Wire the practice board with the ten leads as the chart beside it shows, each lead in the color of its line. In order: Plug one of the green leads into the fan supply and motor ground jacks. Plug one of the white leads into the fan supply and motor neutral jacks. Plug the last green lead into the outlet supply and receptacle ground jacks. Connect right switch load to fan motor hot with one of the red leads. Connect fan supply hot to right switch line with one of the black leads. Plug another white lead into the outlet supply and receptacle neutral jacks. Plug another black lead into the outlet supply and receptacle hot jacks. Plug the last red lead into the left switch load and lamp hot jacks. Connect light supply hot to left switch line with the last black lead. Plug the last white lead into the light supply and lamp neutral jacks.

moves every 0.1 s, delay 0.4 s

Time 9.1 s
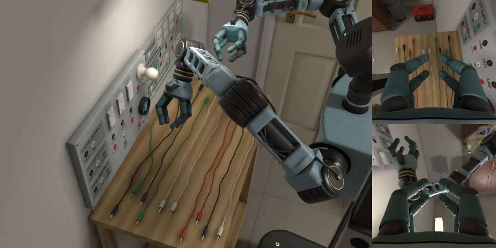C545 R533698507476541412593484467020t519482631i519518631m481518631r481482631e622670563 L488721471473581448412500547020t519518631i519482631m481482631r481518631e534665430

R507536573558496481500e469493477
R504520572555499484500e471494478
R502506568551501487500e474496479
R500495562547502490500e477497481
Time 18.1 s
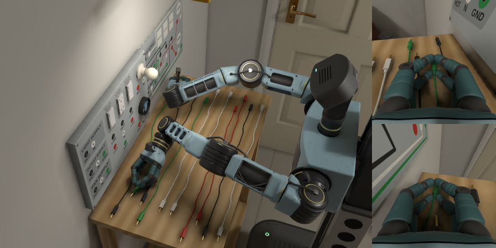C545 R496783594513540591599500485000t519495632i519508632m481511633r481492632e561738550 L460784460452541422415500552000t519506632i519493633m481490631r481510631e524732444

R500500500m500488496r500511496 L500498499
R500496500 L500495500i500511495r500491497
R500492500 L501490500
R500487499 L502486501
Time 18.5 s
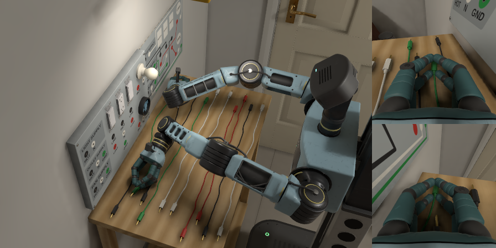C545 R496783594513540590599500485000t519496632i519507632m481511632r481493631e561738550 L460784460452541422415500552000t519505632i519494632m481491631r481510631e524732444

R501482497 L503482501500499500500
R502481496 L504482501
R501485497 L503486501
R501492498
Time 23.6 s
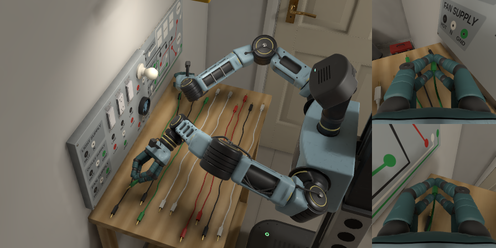C545 R498774587475546585597514521000t519496632i519507632m481510632r481493632e576721567 L460769456428545448439493579000t519505632i519494632m481491631r481509631e524710422

R498492462495476509500 L497487488504525501500e507513437
R497490458495476509500 L497486489503525501500e510517438
R496489454495476509500 L497486489503525501500e514517441
R494488449496477509500 L498486490503525502500e516521444
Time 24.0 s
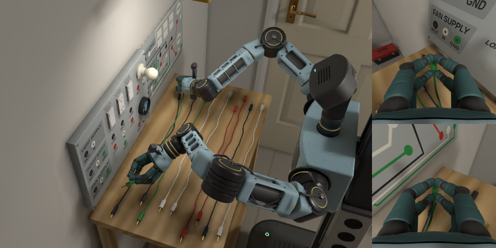C545 R498773579454547575589523540000t519496632i519507632m481510632r481493632e584718573 L459765452418547468458489590000t519505632i519494632m481491631r481509631e524710402

R493487446496477509500 L499487491503525502500e518524448
R491486442496477509500 L499487493502524502500e519526452
R489485440496476509500 L499487495502524503500e521523458
R487484440495477510500 L499489497501524503500e520523464
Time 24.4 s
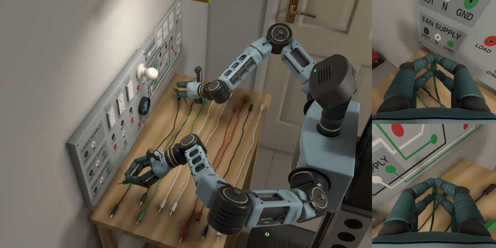C545 R495769562430544556571534561000t519496632i519507632m481510632r481493632e589717576 L457761449412547496487485598000t519505632i519494632m481491631r481509631e528715383

R486484441496478509500 L498490499501523504500e518523470
R485486447496480509500 L497492500501521503500e515521476
R483488454496482508500 L494494502501518503500e511515483
R481492465497487506500 L490496504501514503500
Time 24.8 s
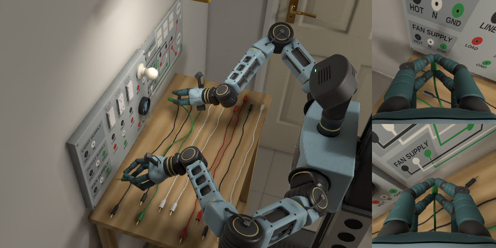C545 R491765544415538535550543575000t519496632i519507632m481510632r481493632e588716575 L457757448413544519513483598000t519505632i519494632m481491631r481509631e534722369

R480495476498491504500 L487499506501509502500
R485498486 L490500506
R491499493 L494500504
hold
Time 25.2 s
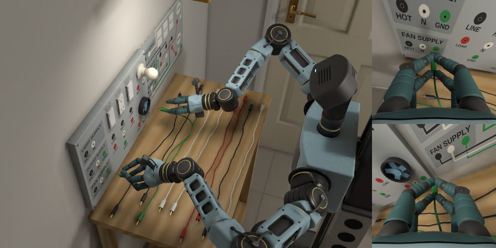C545 R485761529407533518533549581000t519496632i519507632m481510632r481493632e585717573 L454756449416542536532483593000t519505632i519494632m481491631r481509631e538727363

hold
hold
hold
L501500500
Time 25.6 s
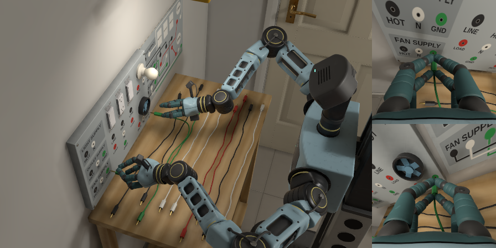C545 R482761526406532515530550581000t519496632i519507632m481510632r481493632e582717571 L452756451417541538534483592000t519505632i519494632m481491631r481509631e537727364

hold
R501499502
hold
R501500502
hold
R501500501
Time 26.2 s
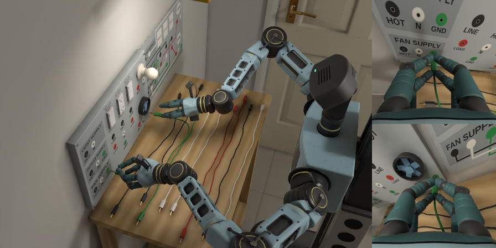C545 R482761526406531515530550581000t519496632i519507632m481510632r481493632e582718571 L452756451417541538534483592000t519505632i519494632m481491631r481509631e537727364

hold
hold
hold
hold
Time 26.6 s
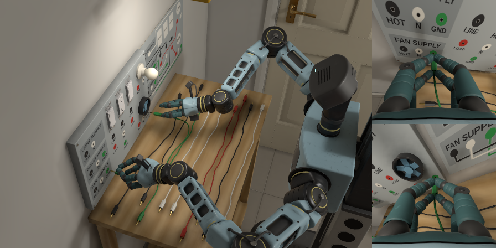C545 R481761527406531515530550581000t519496632i519507632m481510632r481493632e582718571 L452756451417541538534483592000t519505632i519494632m481491631r481509631e537727364

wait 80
R498499501 L498501501
R496499502 L495502502
R494499503 L494502503
R494499504 L494501503
R494499503 L495500503
R494500503 L494499503
R493501503e496500496 L494499502
